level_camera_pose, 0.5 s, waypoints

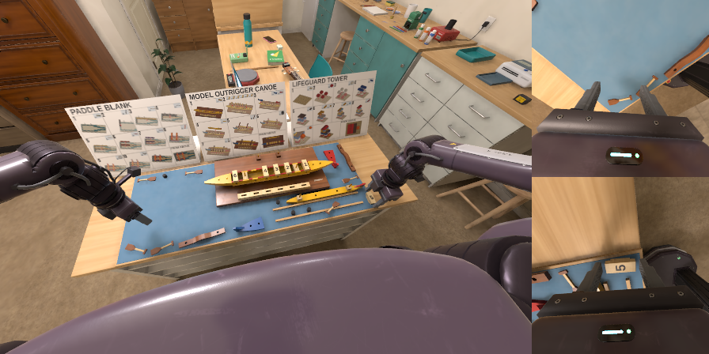R 434 649 325, 0 100 0, 11 0 -99, 64. L -414 556 212, 0 100 0, 83 0 -56, 68. Base. Camera 683, 0 84 54, 100 0 0
R608662331500600500511500401064 L397639303500600500583500444068 B500500500

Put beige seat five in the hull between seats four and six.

R608663331500600500511500401064
